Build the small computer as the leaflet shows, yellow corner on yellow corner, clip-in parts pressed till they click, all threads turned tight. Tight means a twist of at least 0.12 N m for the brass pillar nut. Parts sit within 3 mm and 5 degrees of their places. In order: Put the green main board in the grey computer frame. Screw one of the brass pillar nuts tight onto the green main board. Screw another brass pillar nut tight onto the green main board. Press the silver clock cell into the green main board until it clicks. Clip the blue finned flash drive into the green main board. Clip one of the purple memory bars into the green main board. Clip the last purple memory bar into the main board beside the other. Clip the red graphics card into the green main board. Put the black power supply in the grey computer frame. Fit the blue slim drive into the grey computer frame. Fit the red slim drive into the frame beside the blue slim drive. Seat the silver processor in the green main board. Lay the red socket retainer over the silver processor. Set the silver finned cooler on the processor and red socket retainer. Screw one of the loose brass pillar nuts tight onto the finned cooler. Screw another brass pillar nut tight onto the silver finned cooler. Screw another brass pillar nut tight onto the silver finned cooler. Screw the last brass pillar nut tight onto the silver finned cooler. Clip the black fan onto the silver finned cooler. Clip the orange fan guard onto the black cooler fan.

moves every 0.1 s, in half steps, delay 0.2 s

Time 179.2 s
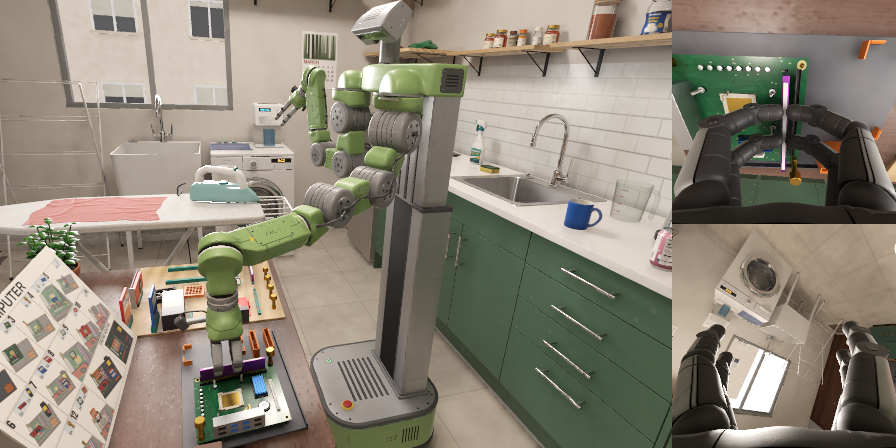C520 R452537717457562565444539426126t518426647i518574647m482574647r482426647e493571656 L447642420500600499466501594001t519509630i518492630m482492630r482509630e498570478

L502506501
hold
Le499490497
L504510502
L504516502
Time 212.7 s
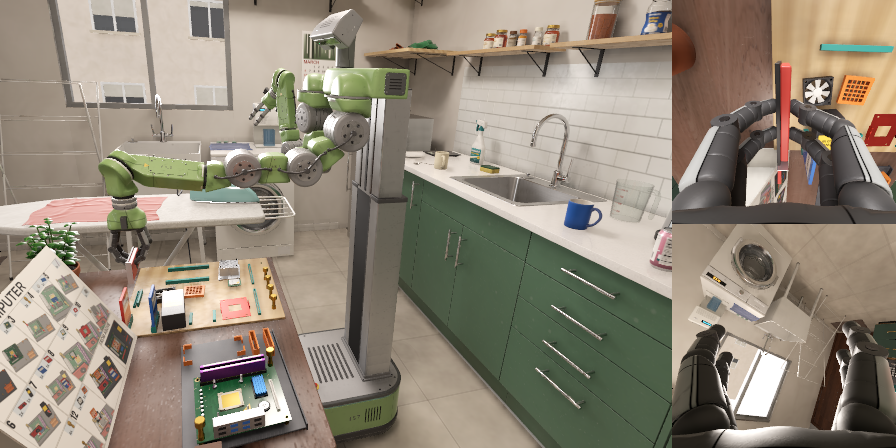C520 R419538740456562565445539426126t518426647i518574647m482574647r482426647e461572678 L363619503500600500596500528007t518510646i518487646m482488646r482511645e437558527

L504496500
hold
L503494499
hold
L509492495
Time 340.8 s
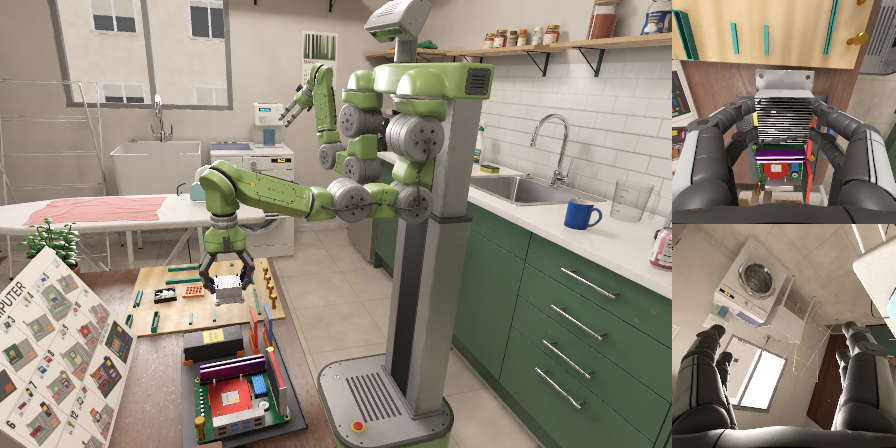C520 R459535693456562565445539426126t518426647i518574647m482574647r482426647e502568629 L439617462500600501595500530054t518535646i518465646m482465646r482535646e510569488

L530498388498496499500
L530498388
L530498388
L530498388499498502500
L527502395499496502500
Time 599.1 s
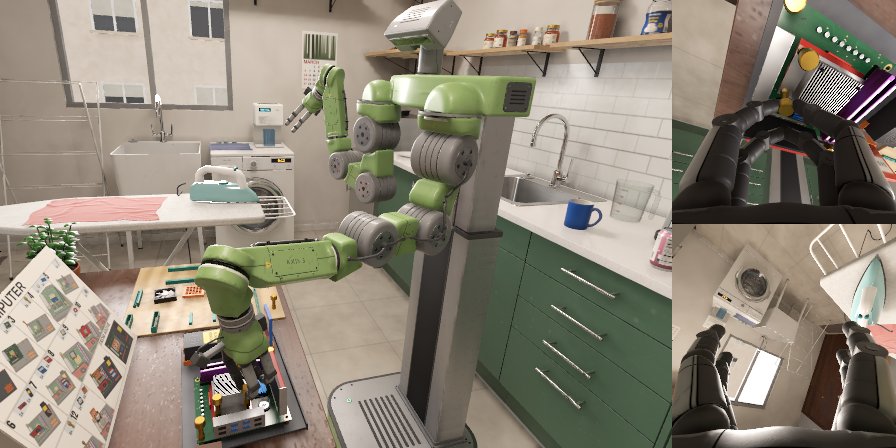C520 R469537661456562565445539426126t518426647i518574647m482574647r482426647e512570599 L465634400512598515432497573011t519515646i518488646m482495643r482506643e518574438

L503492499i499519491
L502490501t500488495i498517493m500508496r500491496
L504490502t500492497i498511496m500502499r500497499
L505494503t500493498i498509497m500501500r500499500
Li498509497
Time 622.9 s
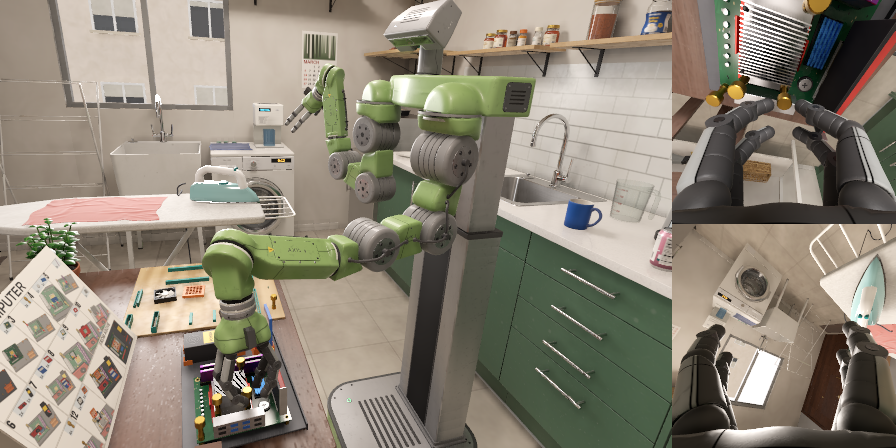C520 R469537661456562565445539426126t518426647i518574647m482574647r482426647e512570599 L465633395514598487577497564022t518519646i518481647m482481647r482519646e520579445

L505506509500424500500e493498486
L503508504
L502506501499494502500
hold
hold
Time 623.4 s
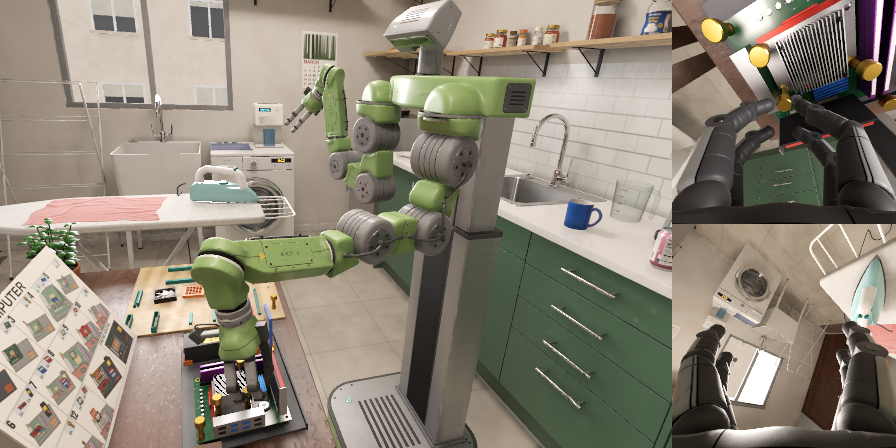C520 R469536661456562565445539426126t518426647i518574647m482574647r482426647e512570599 L466634397520598501509497600022t518519646i518481647m482481647r482519646e517575441

L503500499500502500500t500497500i500504500m500503500r500498500
Lt500495500i500506500m500505500r500496500
L503500499500504500500m500505500
Lt500498500i500506499m500505500r500496500
L502498501500504500500t500501500i500501499m500505500r500496500
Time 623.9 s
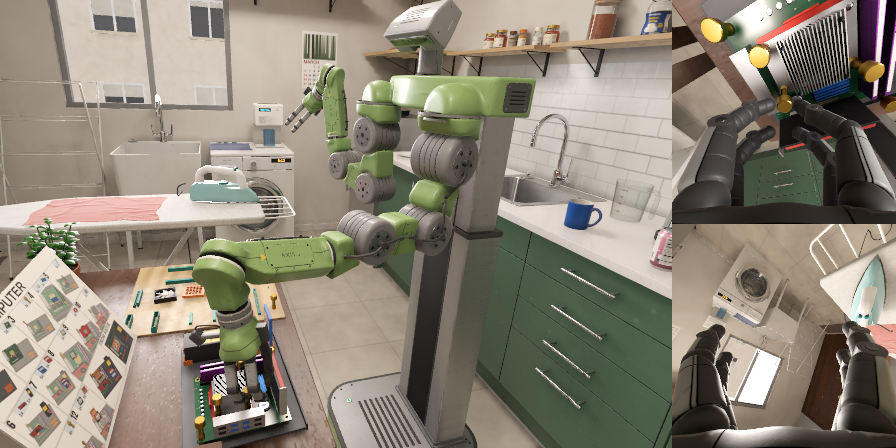C520 R469536661456562565445539426126t518426647i518574647m482574647r482426647e512570599 L466634397519598500509498600017t518517647i518484647m482483647r482517646e517575441

L501498498500510500500r500496500
L501498494500550500500t500496499i500506498m500503499r500498499
L496498489502594501500t500492497i500511496m500507496r500494497
L494500488500618500500t500489496i500515494m500511494r500490495
Re499500497 L491500491500624500500i500515494e514556518
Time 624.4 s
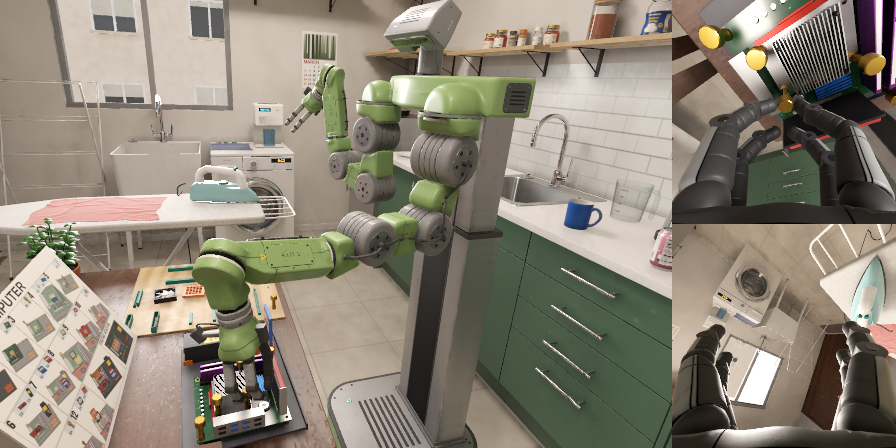C520 R469536661456562565445539426126t518426647i518574647m482574647r482426647e512570599 L466634396519598496534498594014t518516647i518486647m482490646r482512646e518578443

L490500493500624500500t500490496
L489500495500624500500m500505498
L487500498500624500500
L488498501500624500500
L488498506500624500500
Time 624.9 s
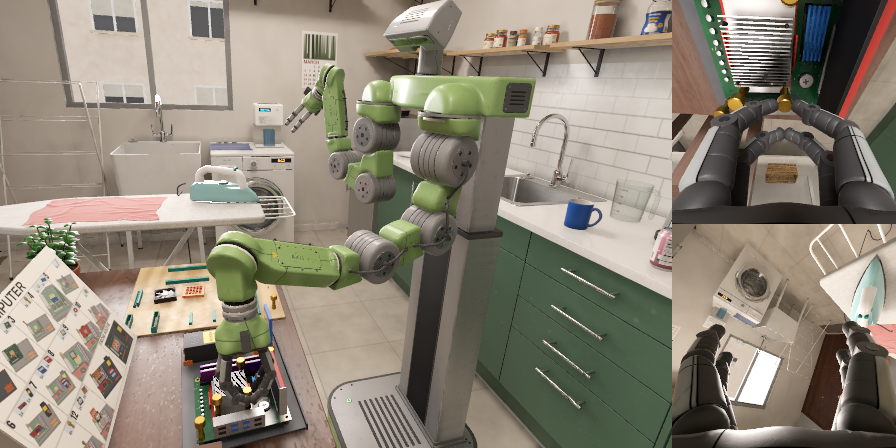C520 R469536661456562565445539426126t518426647i518574647m482574647r482426647e512570599 L462634394505598481599498513012t518515646i518486646m482495643r482507644e523591447

L489500508500624500500
L491498509498624499500
L494498513500624500500e509518491
Re497502501 L498500514500624500500e502516486
L500498513500624500500
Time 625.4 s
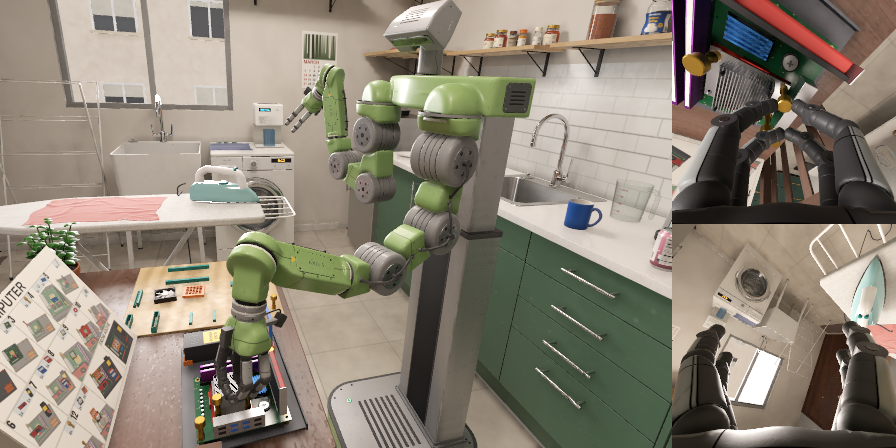C520 R469536661456562565445539426126t518426647i518574647m482574647r482426647e512570599 L459634396486598487556497417012t518515646i518486646m482495643r482507644e527597447

L503498512500624500500
L507498514501624498500
L510498511500624500500
L511498510500624500500
L514498507500624500500
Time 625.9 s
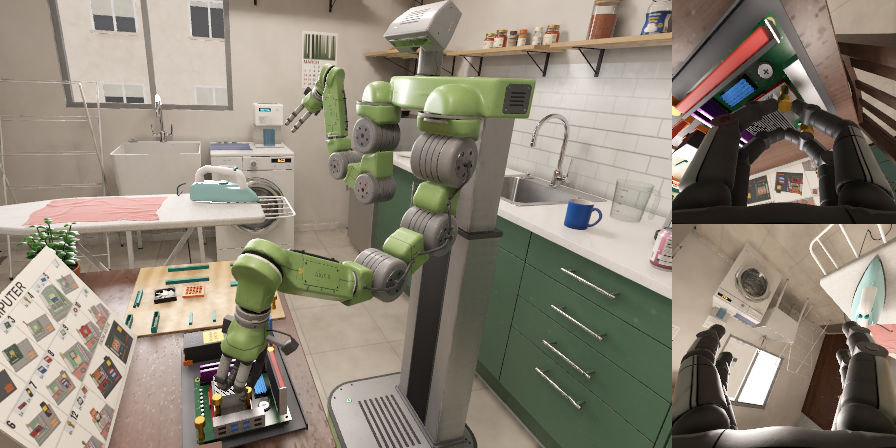C520 R469536661456562565445539426126t518426647i518574647m482574647r482426647e512570599 L459634400482598507451497413012t518515646i518487646m482495643r482507644e525596442

L515498505500622500500e477470483
L517498501500622500500e476470484
L516498499500616500500
L510498498500576500500
hold
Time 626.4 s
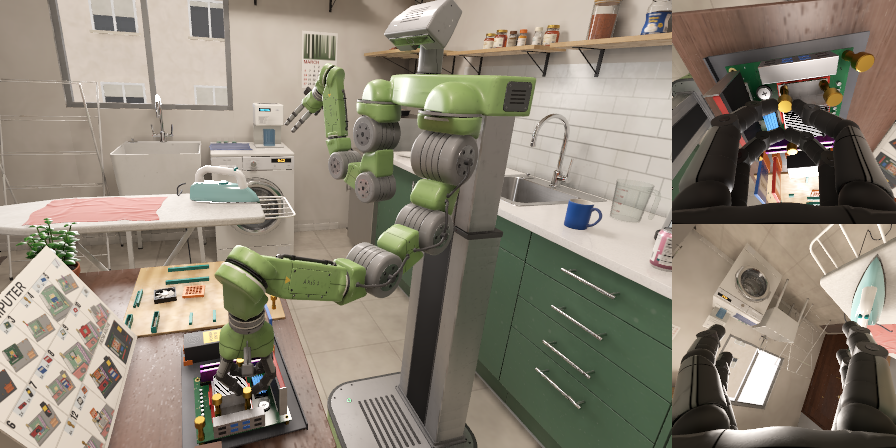C520 R469536661456562565445539426126t518426647i518574647m482574647r482426647e512570599 L462634402496598519400497493012t518515646i518486646m482495643r482507644e522592439

hold
hold
L500492500t500496498i500508497m500503499r500497499
L500488500500490500500t500499500i500501500m500501500r500499500
L496488500500448500500t500501500i500499500m500499500r500501500
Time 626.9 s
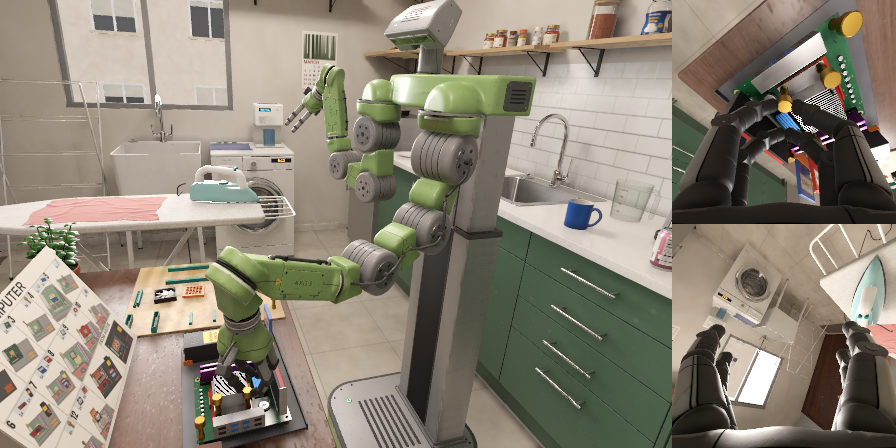C520 R469536661456562565445539426126t518426647i518574647m482574647r482426647e512570599 L463634402503598519403498526013t518515646i518486647m482495643r482507644e520590438

L491492500497404501500t500502500i500499500m500498500r500502500
L488498501498382499500t500503500i500498500m500497500r500502500
L488500497500378500500t500503500i500497500m500497500r500503500
L488500492499376502500i500496500m500494501r500505501
L490500489499376502500m500492502r500506502
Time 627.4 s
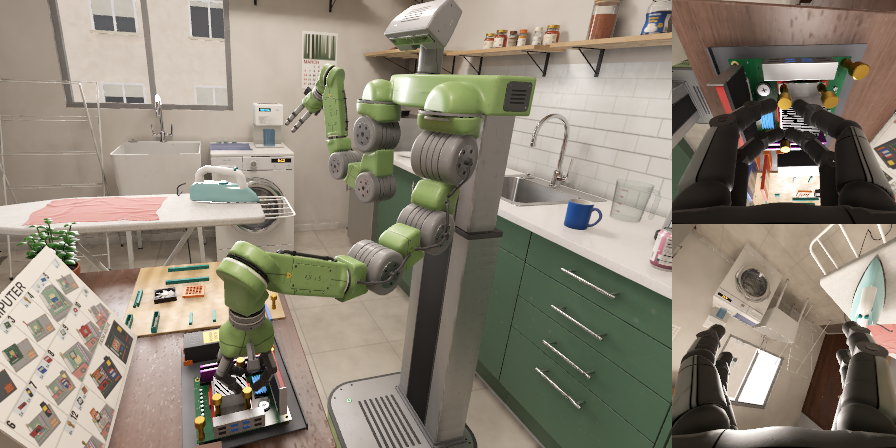C520 R469536661456562565445539426126t518426647i518574647m482574647r482426647e512570599 L460632402489598515413498450018t518518646i518484647m482492644r482510644e524591440

L493498488499378502500m500492502r500506502
L497498488500378500500m500493502r500505502
L500498487500376500500r500504501
L502500486500376500500
L507500486499376502500
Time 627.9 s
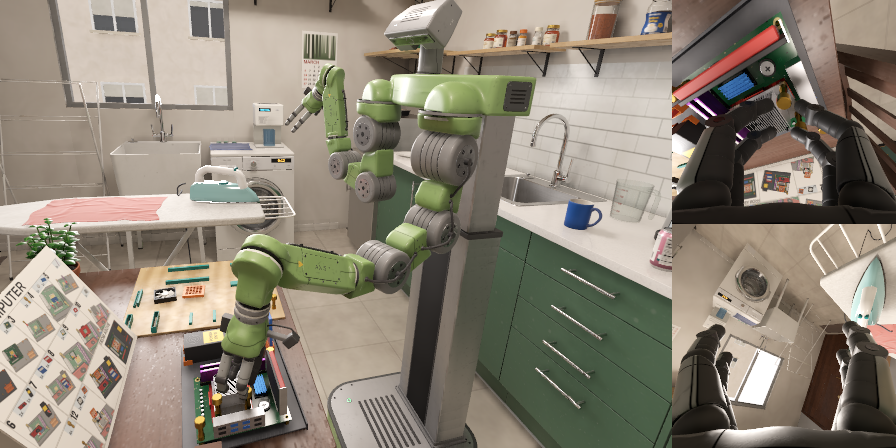C520 R469536661456562565445539426126t518426647i518574647m482574647r482426647e512570599 L458632398482598496506497400022t518519646i518481647m482482646r482517646e528593446

L509500486499376502500
L511498490500378500500e485490504
L513498491500378500500
L516500494500376500500
L517498497500374500500
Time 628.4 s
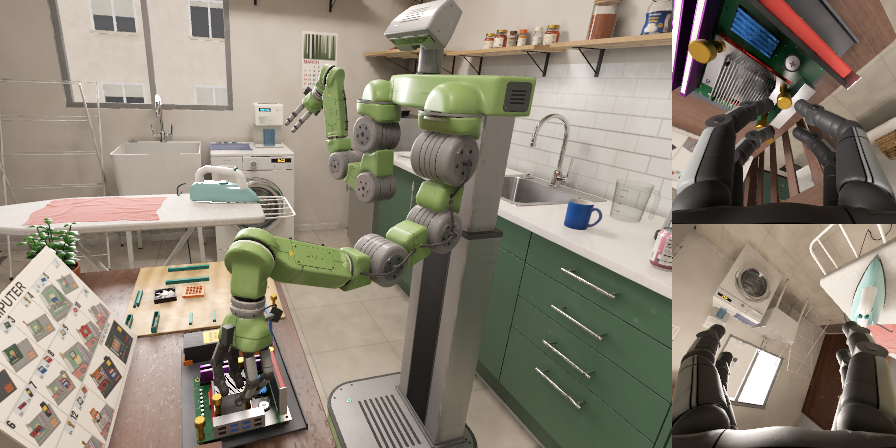C520 R469537661456562565445539426126t518426647i518574647m482574647r482426647e512570599 L460633394495598482592497460022t518519646i518481647m482481646r482519647e525590448

L518498500500376500500
L516498503498376499500
L514498507500376500500
L513498511499376502500
L512498512499376502500e485466480
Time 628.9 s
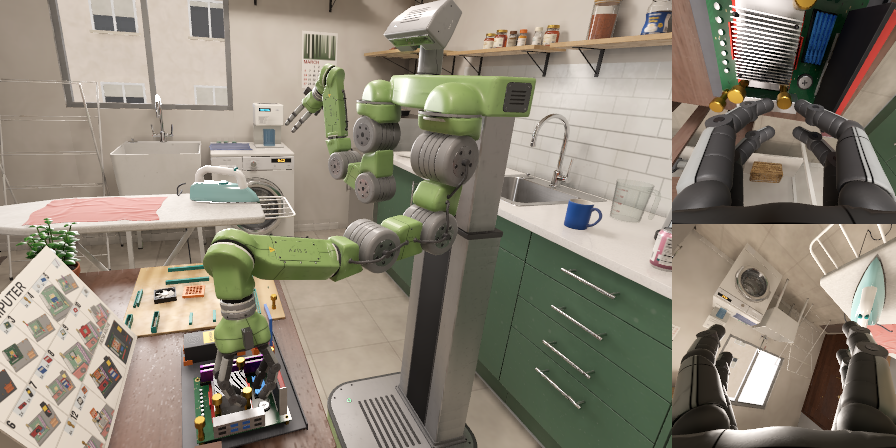C520 R469537661456562565445539426126t518426647i518574647m482574647r482426647e512570599 L465633395515598487576497565022t518519646i518481647m482481646r482519647e520579445

L509500513500384500500e487484481
L505504507500424500500e492498485
L503510504
L502508501
L502502501500500500500
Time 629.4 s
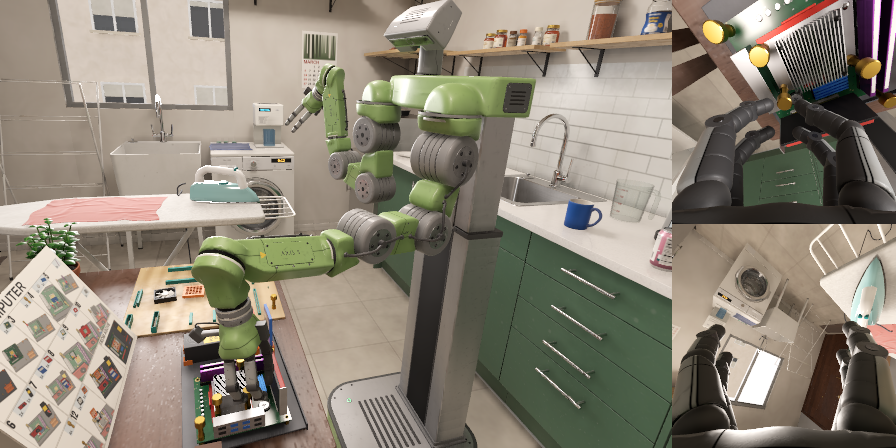C520 R469536661456562565445539426126t518426647i518574647m482574647r482426647e512570599 L466633397519598501509498600022t518519646i518481647m482481646r482519647e517574441

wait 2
L503500499500502500500t500498500i500504499m500502500r500497500
Lt500495500i500506499m500505500r500495500
L502500501500502500500i500506500
L500498500500504500500t500495500i500505500m500505500r500495500
Lt500501500i500499500m500505500r500495500
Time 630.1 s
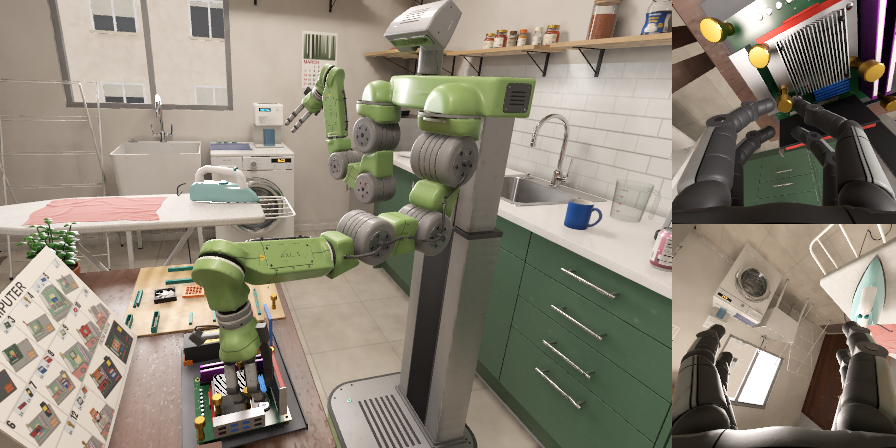C520 R469536661456562565445539426126t518426647i518574647m482574647r482426647e512570599 L466634397520598501510497600016t518516647i518484646m482484646r482516647e517575441

L501498498500512500500t500496498i500506497m500504498r500496498
L501500494500550500500t500493496i500511495m500508496r500492496
L498500490500594500500t500489496i500514495m500510495r500490495
L494498488502618501500
Re499500497 L492498489502624501500m500505498e516556517
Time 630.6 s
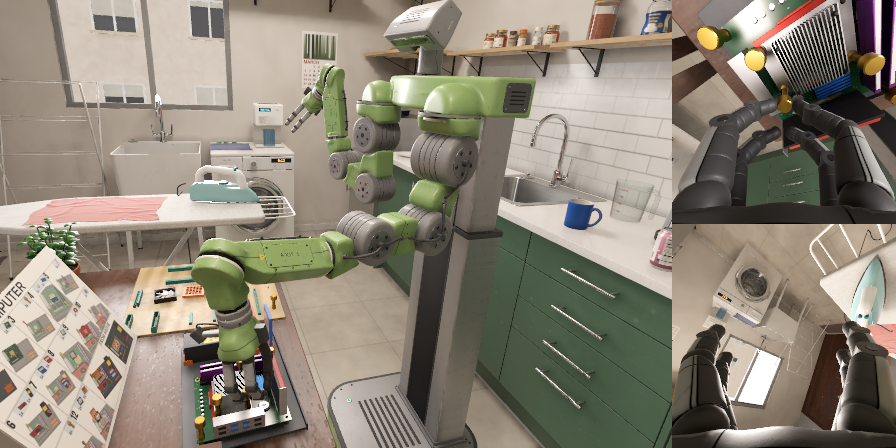C520 R469536661456562565445539426126t518426647i518574647m482574647r482426647e512570599 L466634397520598498525497597014t518515646i518486646m482491645r482509645e517576442

L489498490500624500500i500513495
L487500494500624500500
L487500498500624500500
L488498501500624500500
L488498503500624500500
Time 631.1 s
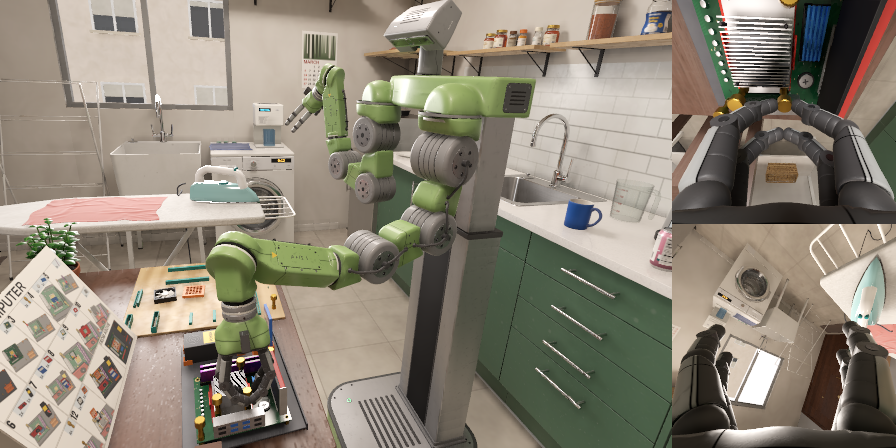C520 R469536661456562565445539426126t518426647i518574647m482574647r482426647e512570599 L462634394505598482599497513013t518515647i518486646m482494643r482506643e523591447

L490500506500622500500
L491498509500624500500
L494498513500624500500
L496498513500624500500e504512487
Re497502501 L499498515500624500500e497510483
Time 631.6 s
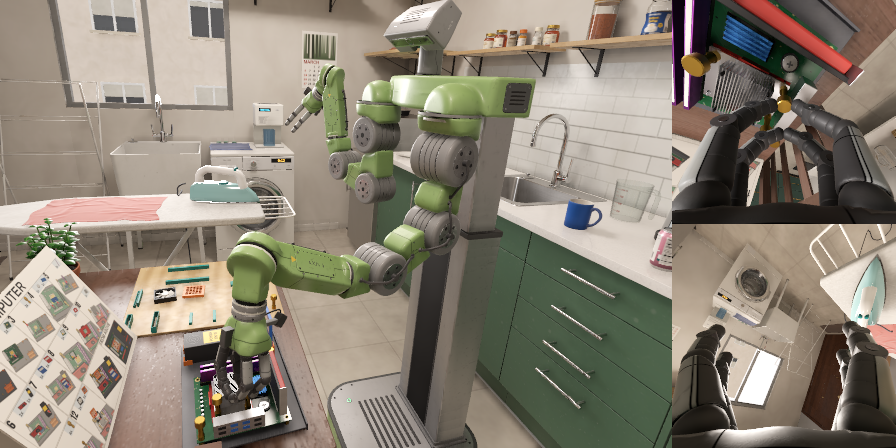C520 R469537661456562565445539426126t518426647i518574647m482574647r482426647e512570599 L459634396486598487556497417012t518514646i518486646m482494643r482506643e527597447

L502498514500624500500
L507498514500624500500
L509500513501622498500
L511498510501622498500
L514498509500624500500
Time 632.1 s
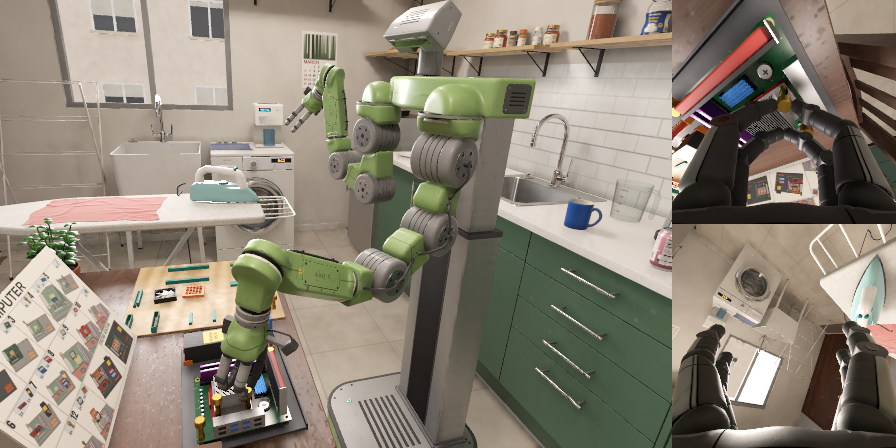C520 R469536661456562565445539426126t518426647i518574647m482574647r482426647e512570599 L459634400482598507451497413013t518514647i518486646m482494643r482506643e526597442

L515498505500624500500e479472483
Re500500500 L516498503500622500500e478468485
L515498501500614500500
L512498499500574500500
L505498498500530500500
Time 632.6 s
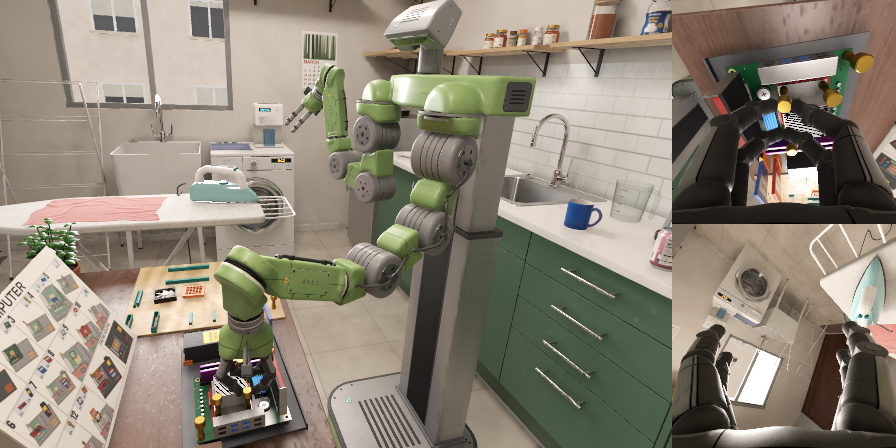C520 R469536661456562565445539426126t518426647i518574647m482574647r482426647e512570599 L462634402496598519400498493012t518514646i518486646m482494643r482506643e521591439

hold
hold
L502492501500498500500t500493497i500510496m500503498r500496498
L502486501500490500500t500498499i500503499m500501500r500499500
L496486500500454500500t500501500i500499500m500499500r500501500
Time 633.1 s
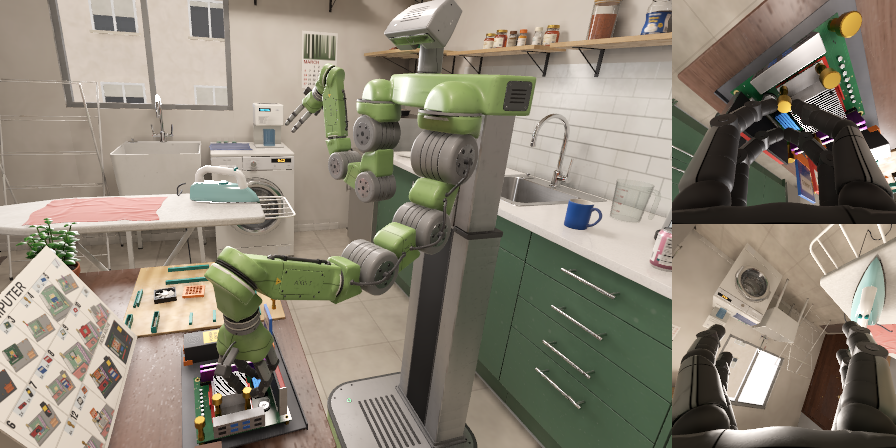C520 R469536661456562565445539426126t518426647i518574647m482574647r482426647e512570599 L463634402503598519404497526012t518514647i518486646m482494643r482506643e520590438

L491490500500414500500t500501500i500499500m500499500r500502500
L490498502500392500500t500503500i500497500m500498500r500502500
L489500499499388502500t500503500i500497500m500497500r500503500
L489500495499388502500t500503500i500496500m500493501r500507501
L491500491500388500500m500492502r500508502
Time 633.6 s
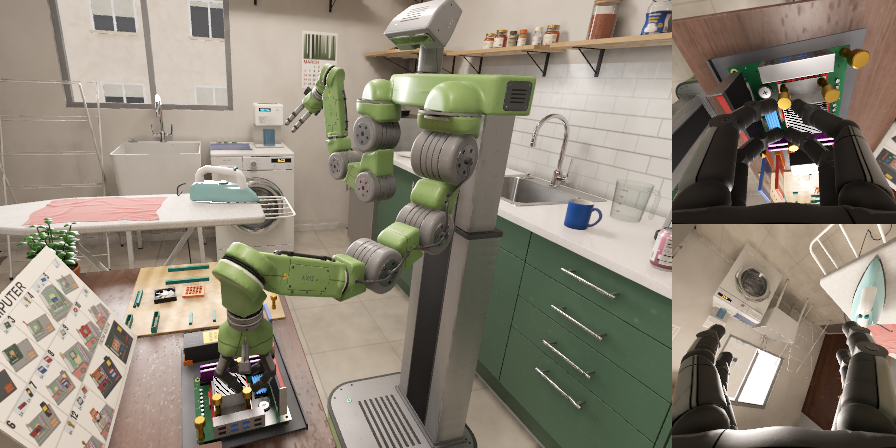C520 R469536661456562565445539426126t518426647i518574647m482574647r482426647e512570599 L461632402491598517406498466016t518516646i518484647m482492644r482508644e524591440

L492500489500388500500t500502500m500492502r500508502
L494500488500388500500t500501500m500495502
L497500488500388500500m500497501r500503501e507512517
L502498487500388500500m500498501r500502501
L504498487500388500500
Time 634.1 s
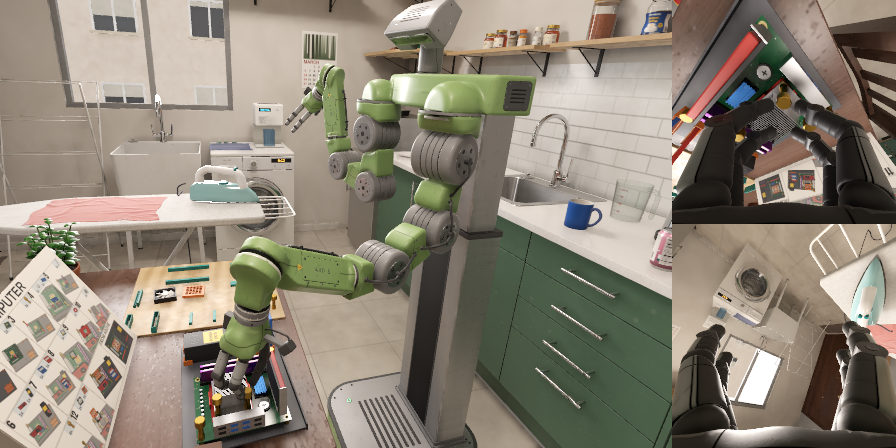C520 R469536661456562565445539426126t518426647i518574647m482574647r482426647e512570599 L458633399481598502479498402022t518519646i518481647m482483646r482517646e527593445

L506498487500388500500
L508498488497388501500
L510500489498388499500
L512500493500388500500
L514498493500388500500
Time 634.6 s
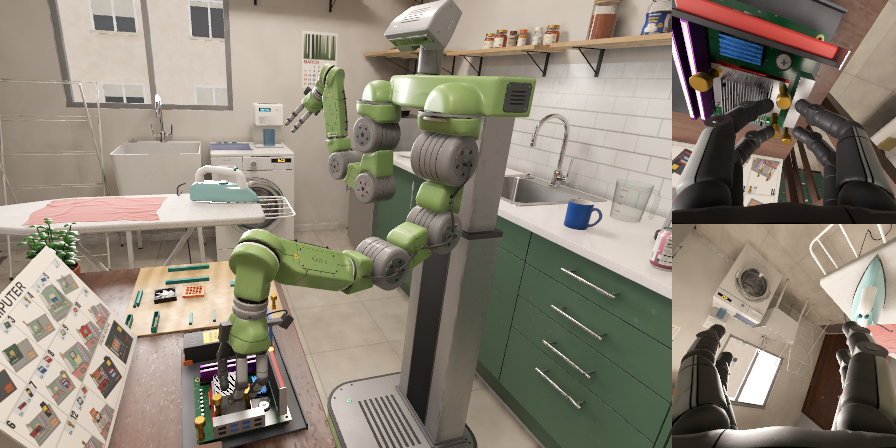C520 R469536661456562565445539426126t518426647i518574647m482574647r482426647e512570599 L459632395489598484571497430023t518519646i518481647m482481646r482519646e526591448

L515498496499388502500
L514500498499394502500
L512506499500432500500
L504510500500474500500
L502508501500496500500
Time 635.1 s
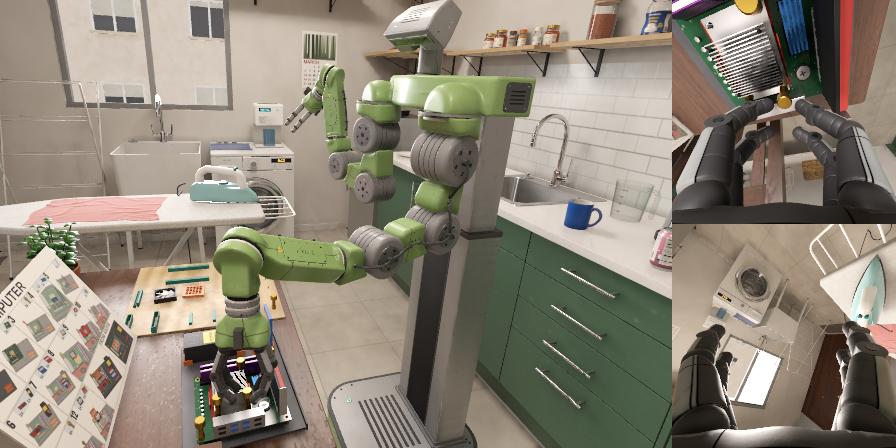C520 R469537661456562565445539426126t518426647i518574647m482574647r482426647e512570599 L462633394505598481599497511023t518519646i518481647m482481646r482519646e523585447

hold
hold
hold
Lt500497500i500503500m500503500r500497500
L503500499500502500500t500495500i500505500m500505500r500495500
L501500498500504500500
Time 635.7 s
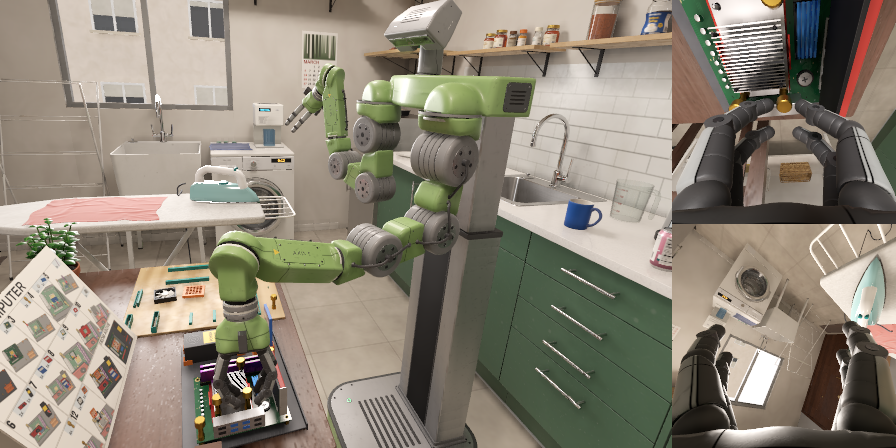C520 R469537661456562565445539426126t518426647i518574647m482574647r482426647e512570599 L463634394507598482597497522022t518519646i518481647m482482647r482519647e522584447

Lt500495500i500505500m500505500r500495500
L500498500500504500500t500499500i500501500m500501500r500499500
L500498500500510500500t500496498i500506498m500505498r500495498
L496498500500544500500t500492496i500511495m500509496r500491496
Re501500498 L493498501500582500500t500490496i500514494m500511495r500489495e515532505
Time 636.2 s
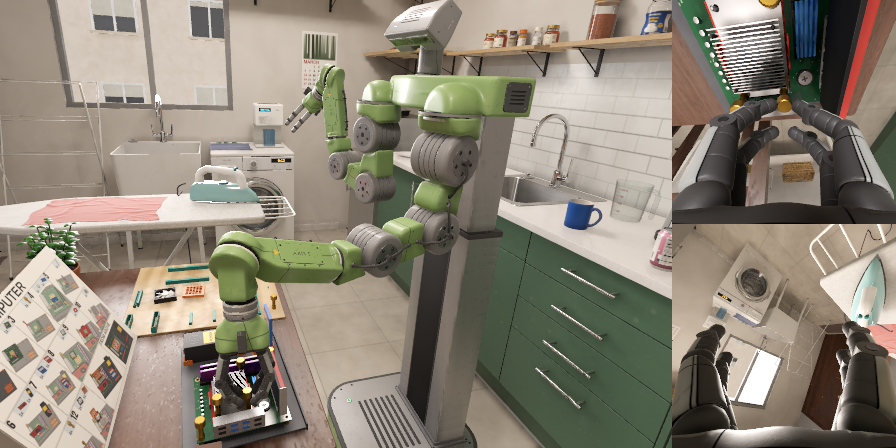C520 R469537661456562565445539426126t518426647i518574647m482574647r482426647e512570599 L463634394507598482598497518015t518515647i518485647m482487646r482513646e522585447

L490498502500604500500
L489498504502610501500m500506498r500494498
L490498506502610501500
L493498510500608500500t500490496
L495498511500608500500
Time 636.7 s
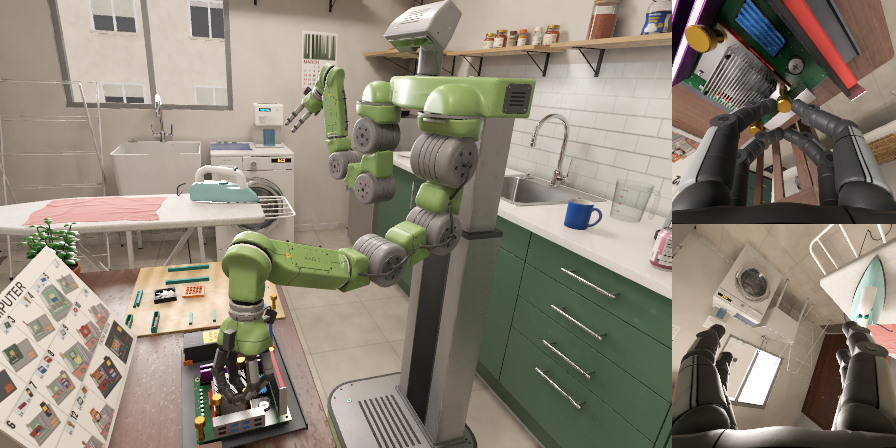C520 R469536661456562565445539426126t518426647i518574647m482574647r482426647e512570599 L459634395490598484577497437013t518514646i518486646m482494644r482506644e527592448

L497498512500610500500
L500498513500610500500
L502498514500608500500
L505498513500608500500
L507498512500610500500
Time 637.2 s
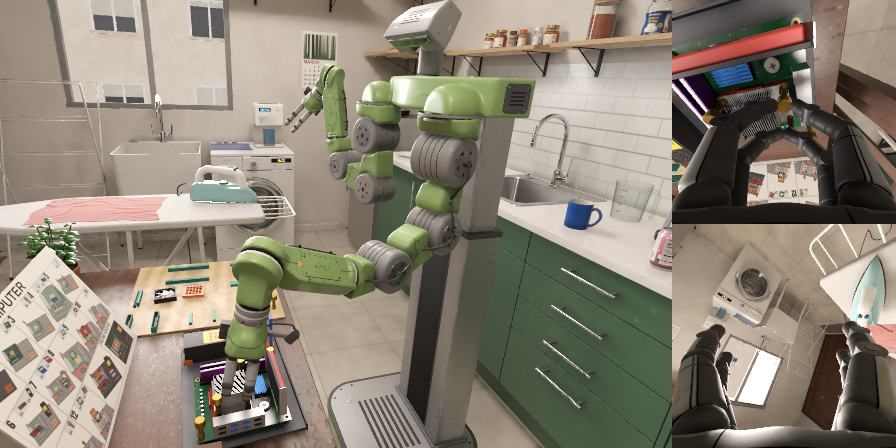C520 R469537661456562565445539426126t518426647i518574647m482574647r482426647e512570599 L458634398481598497501497400013t519514646i518486646m482494644r482506644e528594446

L510498511501610498500
L511498510501602498500
L507498503502564501500
L504498500502526501500
L503498499500504500500
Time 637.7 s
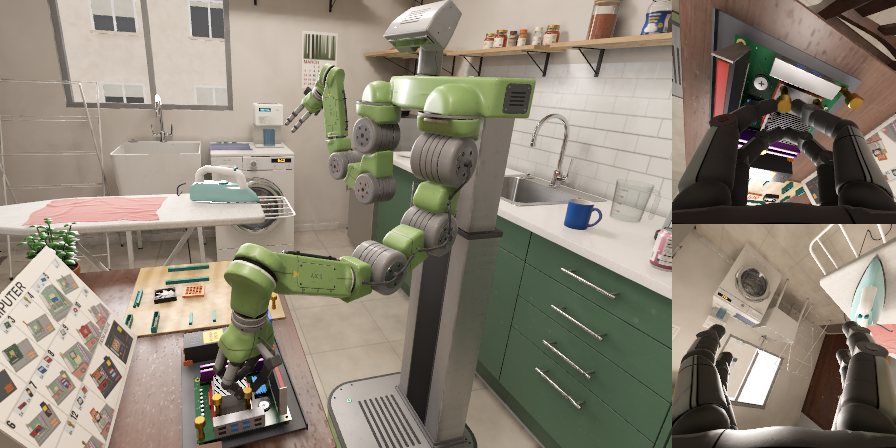C520 R469536661456562565445539426126t518426647i518574647m482574647r482426647e512570599 L460634401487598513421497439013t519514646i518486646m482494644r482506644e525592442

hold
Lt500489495i500517493m500509496r500491496
Lt500481491i500528486m500519489r500481489
L503500499500502500500t500476488i500534481m500525485r500475485
Lm500525484r500475484
L504500500500506500500t500476487i500535480
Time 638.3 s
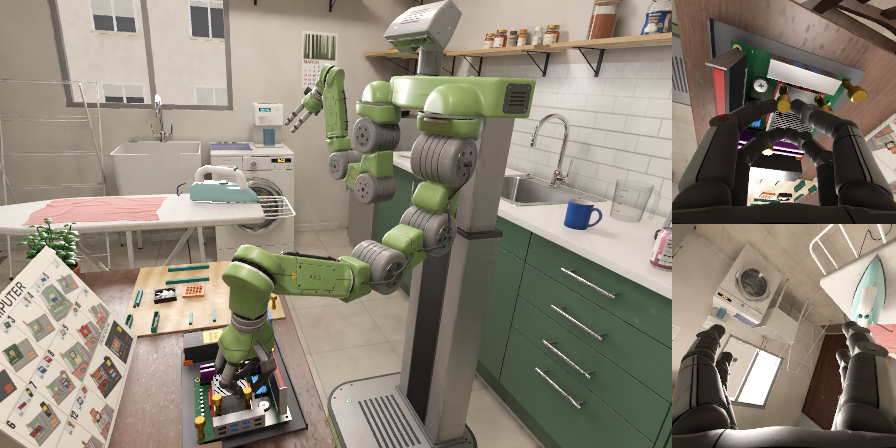C520 R469537661456562565445539426126t518426647i518574647m482574647r482426647e512570599 L460634401487598514418498443012t519513646i518486646m482495643r482505643e525592441

L504500500500516500500
L506500501500526500500
L506498501500532500500
L506500501500534500500
L506500501500534500500
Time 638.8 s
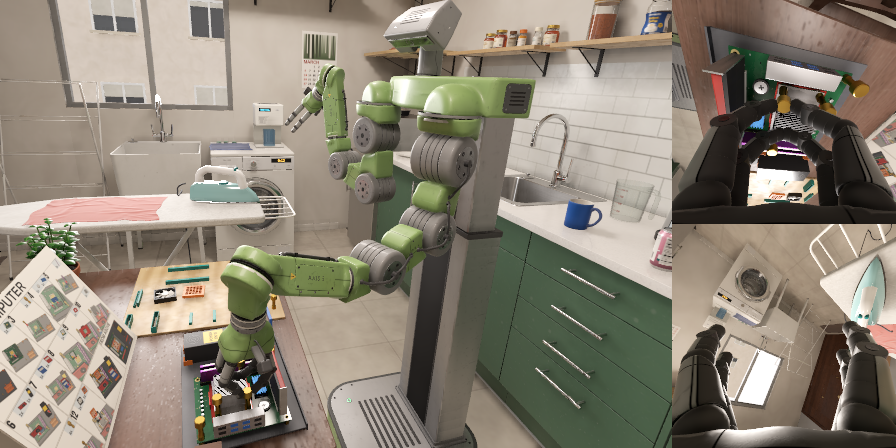C520 R469537661456562565445539426126t518426647i518574647m482574647r482426647e512570599 L460634402489598516411498455011t519513646i518486646m482495643r482505643e524591440

L506498501500534500500
L506498501500534500500
L507500499500536500500
L507498499500534500500
L507498499500534500500
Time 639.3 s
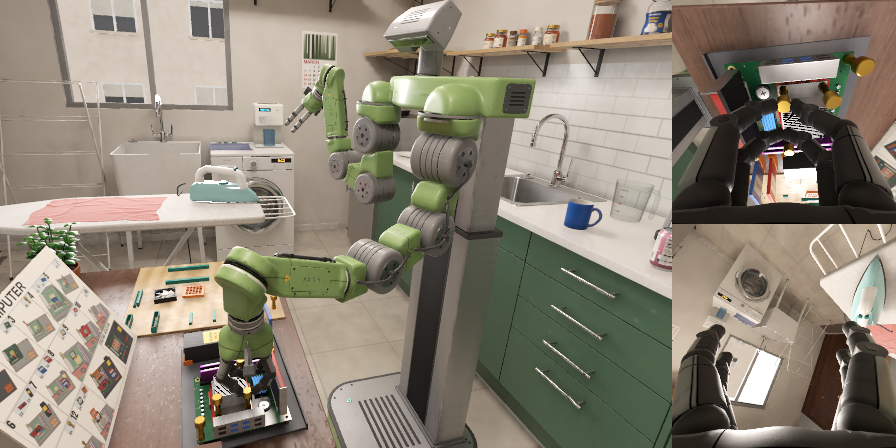C520 R469537661456562565445539426126t518426647i518574647m482574647r482426647e512570599 L461635402495598518401498484011t519513646i518486646m482495643r482505643e522590439

L507500499500534500500
L507498499500534500500
L507498499500534500500
L505498498500532500500
L505498498500520500500
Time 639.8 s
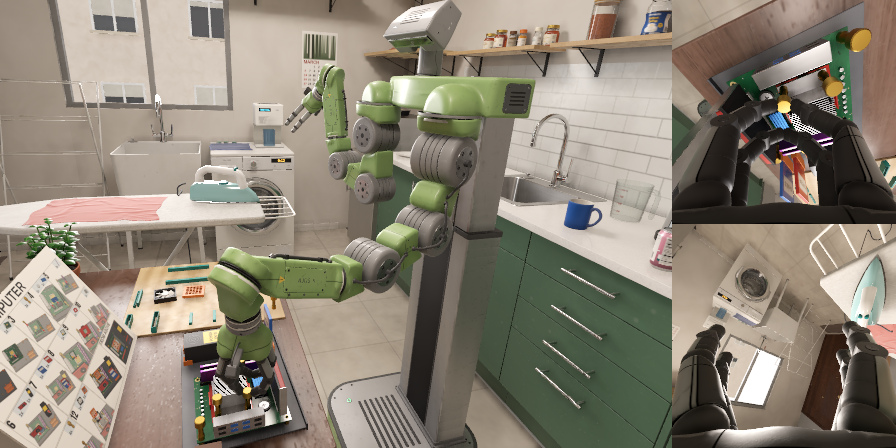C520 R469537661456562565445539426126t518426647i518574647m482574647r482426647e512570599 L463634402501598519401498514011t519513646i518486646m482495643r482505643e520589438

hold
L503500499499502502500
hold
Li501534481
Li501534481
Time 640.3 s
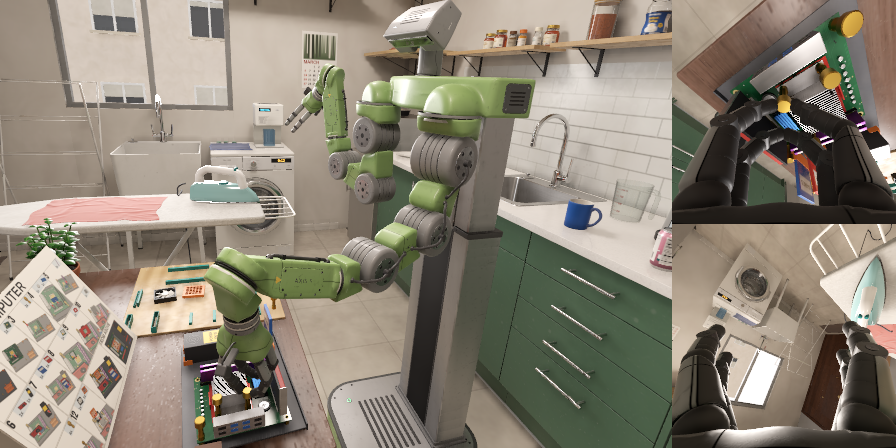C520 R469537661456562565445539426126t518426647i518574647m482574647r482426647e512570599 L463635402502598519404497526011t519513646i518486646m482495643r482505643e520589438

Li501534481
Li501534481
Lt499482491i501527486m500519489r500481489
Lt500494498i500510497m500507497r500493497
Lt500501500i500499500m500499500r500501500
Lt500501500m500499500r500501500
Lt500501500i500498500m500499500r500501500
Lt500502500i500498500m500498500r500502500
Lt500503500i500497500m500497500r500503500
hold
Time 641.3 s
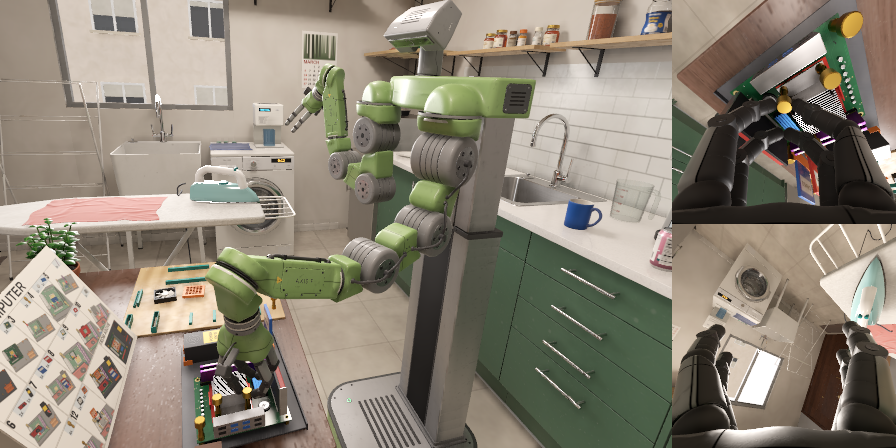C520 R469536661456562565445539426126t518426647i518574647m482574647r482426647e512570599 L463635402502598519403497526018t519517647i518483647m482492644r482508644e520589438

Li500499500m500494501r500506501
Lm500493502r500507502
Lm500493502r500507502
Lm500494502r500505502
Li500499500r500504501
hold
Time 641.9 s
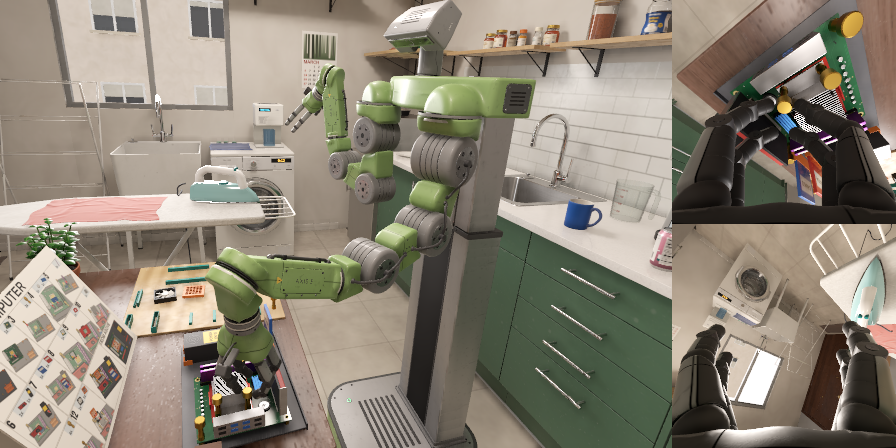C520 R469536661456562565445539426126t518426647i518574647m482574647r482426647e512570599 L463635402502598519404497526021t519518647i518481647m482484646r482516646e520589438

Lt499501500
Lm500499500
hold
L503496499
L503490499500498500500
L502486501500492500500
L497488501500460500500e504500500
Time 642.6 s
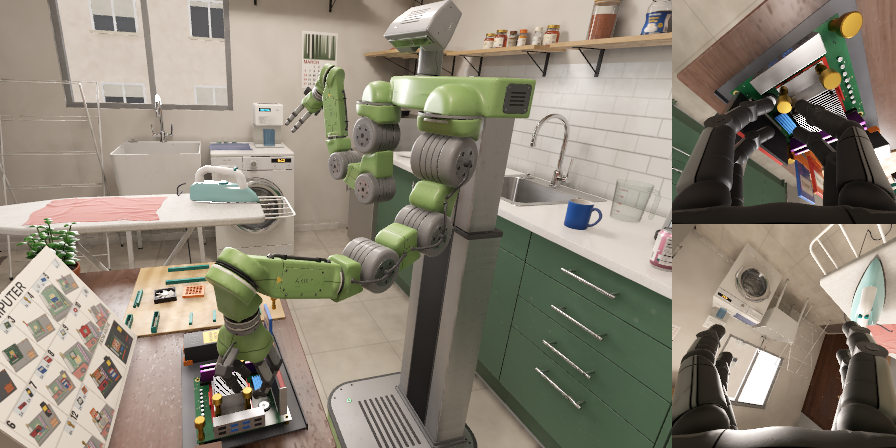C520 R469536661456562565445539426126t518426647i518574647m482574647r482426647e512570599 L463634402502598519403497526023t518519647i518480647m482481646r482519646e520589438

L493494501500426500500e513508504
L489498499500408500500
L489500499500412500500
L496506500500442500500
L500510500
